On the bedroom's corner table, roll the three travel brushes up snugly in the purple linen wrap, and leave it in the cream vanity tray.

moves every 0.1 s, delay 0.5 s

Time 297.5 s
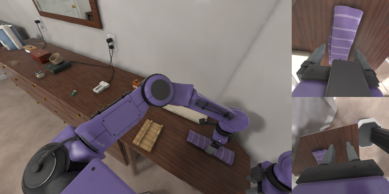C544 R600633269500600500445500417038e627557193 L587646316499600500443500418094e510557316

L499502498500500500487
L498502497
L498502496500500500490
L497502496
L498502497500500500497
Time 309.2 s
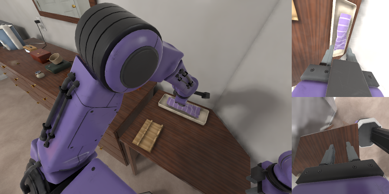C544 R600633269500600500445500417038e627557193 L555614361526587542545450574043e495514291

hold
hold
hold
hold
hold
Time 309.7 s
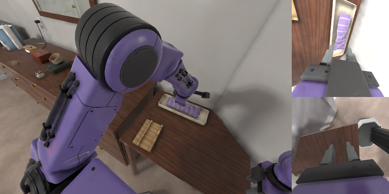C544 R600633269500600500445500417038e627557193 L555614361526587542545450574043e495514291

hold
hold
hold
hold
hold
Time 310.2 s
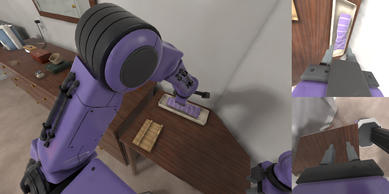C544 R600633269500600500445500417038e627557193 L555614361526587542545450574043e495514291

done
